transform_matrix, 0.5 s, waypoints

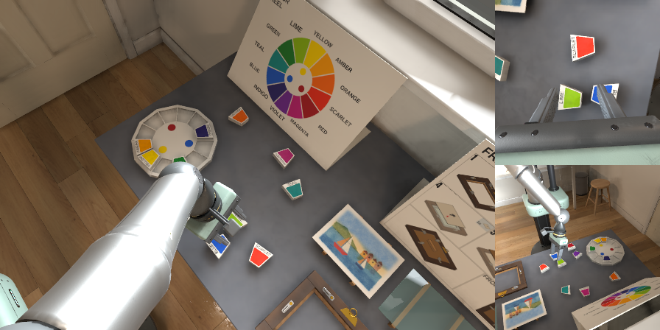R 556 -46 67, 22 -34 -91, -96 -25 -13, 58. Camera 457 -178 771, 29 30 -91, 76 -65 3
matrix: 0.185 -0.959 0.216 0.556 -0.906 -0.251 -0.341 -0.046 0.381 -0.133 -0.915 0.067; gripper: 0.058

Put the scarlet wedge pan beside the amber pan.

matrix: 0.214 -0.969 0.127 0.569 -0.839 -0.249 -0.483 -0.128 0.500 -0.003 -0.866 0.047
